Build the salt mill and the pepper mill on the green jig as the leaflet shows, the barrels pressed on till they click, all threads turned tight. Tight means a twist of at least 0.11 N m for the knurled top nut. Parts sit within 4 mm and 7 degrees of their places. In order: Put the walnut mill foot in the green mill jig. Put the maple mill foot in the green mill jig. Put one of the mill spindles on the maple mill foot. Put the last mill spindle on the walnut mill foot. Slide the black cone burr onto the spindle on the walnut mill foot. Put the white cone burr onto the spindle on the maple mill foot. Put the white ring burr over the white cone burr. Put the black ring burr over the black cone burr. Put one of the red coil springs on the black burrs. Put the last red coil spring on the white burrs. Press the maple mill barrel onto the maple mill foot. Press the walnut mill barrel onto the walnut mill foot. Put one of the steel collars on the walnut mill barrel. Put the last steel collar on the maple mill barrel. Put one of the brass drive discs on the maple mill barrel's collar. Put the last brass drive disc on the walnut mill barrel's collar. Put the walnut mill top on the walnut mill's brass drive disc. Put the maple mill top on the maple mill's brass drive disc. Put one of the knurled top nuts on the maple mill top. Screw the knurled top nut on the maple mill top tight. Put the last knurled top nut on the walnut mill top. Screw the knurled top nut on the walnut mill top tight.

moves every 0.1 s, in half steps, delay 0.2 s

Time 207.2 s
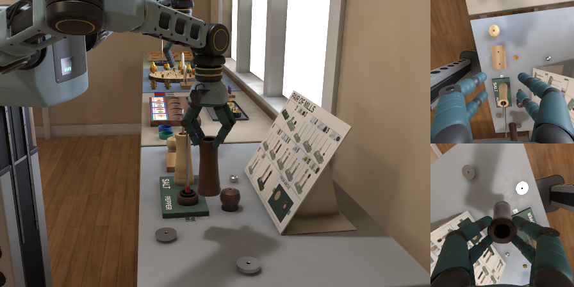C518 R497573497501600500405501531031t519477630i519524630m481523630r481477630e442502445 L475549611500600500600500503050t519533631i519467631m481467631r481533631e425513666

R474374552i502476491m502477491r502523491e491446533
R471382560i502476491m502477491r502523491e495450539
R465392571i502476491m502477491r502523491
R461408582i502476491m502477491r502523491
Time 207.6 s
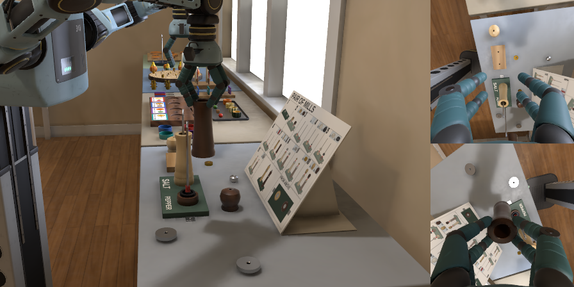C518 R493553505501600500405501531031t519477630i519524630m481523630r481477630e440493449 L475549611500600500600500503050t519533631i519467631m481467631r481533631e425513666

R456424593i502476491m502477491r502523491
R457448589i502476491m502477491r502523491
R463470576i502476491m502477491r502523491
R473498554i502476491m502477491r502523491
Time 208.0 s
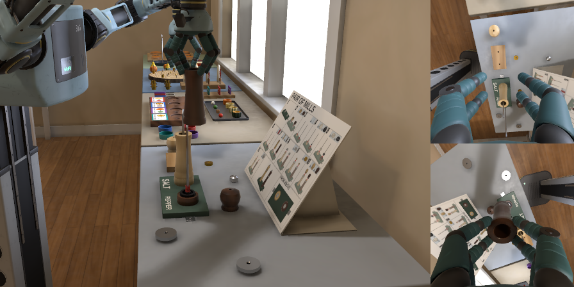C518 R487538519500600500405501531031t519477630i519524630m481523630r481477630e440485457 L475549611500600500600500503050t519533631i519467631m481467631r481533631e425513666

R483522530i502476491m502477491r502523491
R490544511502500501500i502476491m502477491r502523491
R496558501i502476491m502477491r502523491
R496572499i502476491m502477491r502523491
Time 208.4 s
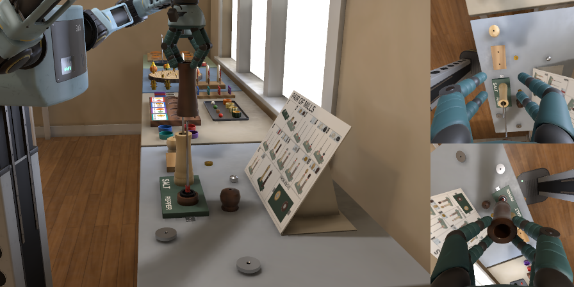C518 R483538528500600499405500531031t519477630i519524630m481523630r481477630e441483463 L475549611500600500600500503050t519533631i519467631m481467631r481533631e425513666

R496584499i502476491m502477491r502523491
R496594499i502476491m502477491r502523491e517526500
R496600499i502476491m502477491r502523491
R497602497i502476491m502477491r502523491
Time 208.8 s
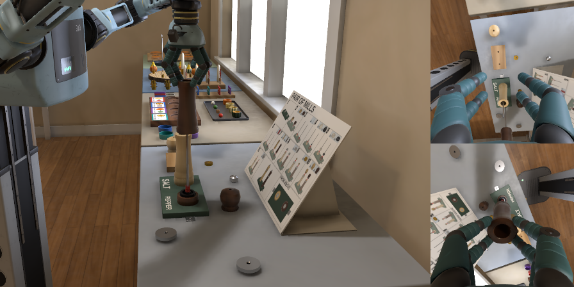C518 R483550528500600500405500531031t519477630i519524630m481523630r481477630e444486462 L475549611500600500600500503050t519533631i519467631m481467631r481533631e425513666

R497602497i502476491m502477491r502523491
R497602497i502476491m502477491r502523491
R496602499i502476491m503477491r503523491
R496598499i503476491m503477491r503523491
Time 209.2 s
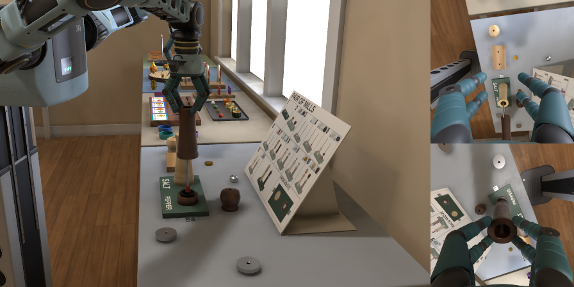C518 R483567528500600500405500531031t519477630i519524630m481523630r481477630e447491463 L475549611500600500600500503050t519533631i519467631m481467631r481533631e425513666

R496590499i503476491m503477491r503523491
R497572497i503476491m503477491r503523491
R497550497i503476491m503477491r503523491
R497530497i503476491m503477491r503523491
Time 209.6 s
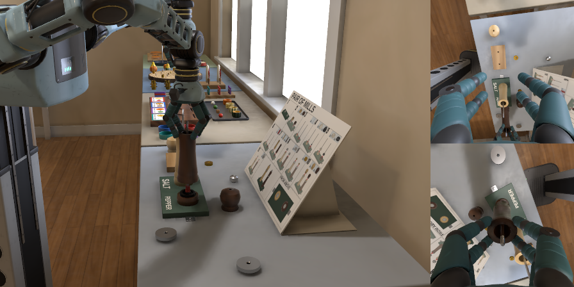C518 R483583528500600500405500531031t519477630i519524630m481523630r481477630e451498465 L475549611500600500600500503050t519533631i519467631m481467631r481533631e425513666

Ri503476491m503477491r503523491
Ri503476491m503477491r503523491
Ri503476491m503477491r503523491
Ri503476491m503477491r503523491
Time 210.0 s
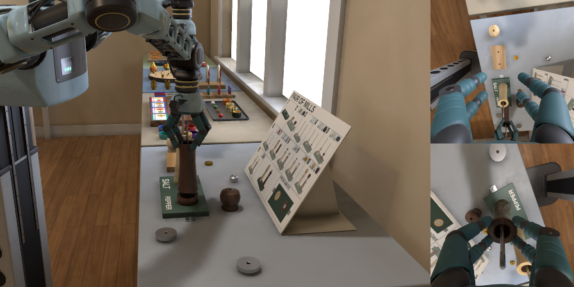C518 R483589528500600500405500531031t519477630i519524630m481523630r481477630e452501465 L475549611500600500600500503050t519533631i519467631m481467631r481533631e425513666

Ri503476491m503477491r503523491
Ri503476491m503477491r503523491
R496502499i503476491m503477491r503523491
R496508501i503476491m503477491r503523491
R496512501i503476490m503477490r503523491
R498512499i503476490m503477490r503523491
R498512499i503476491m503477491r503523491
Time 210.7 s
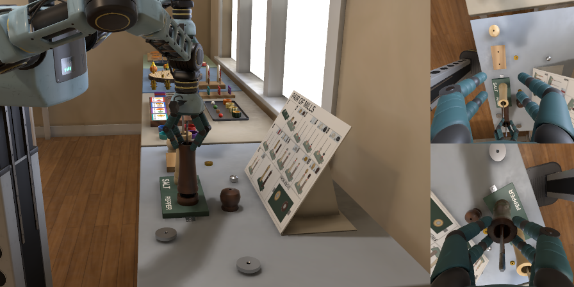C518 R483589528500600500405500531031t519477630i519524630m481523630r481477630e452501465 L475549611500600500600500503050t519533631i519467631m481467631r481533631e425513666

R498512499t499514496i503476491m503477491r503523491
Ri503476491m503477491r503523491
Ri503476491m503477491r503523491
Ri503476491m503477491r503523491
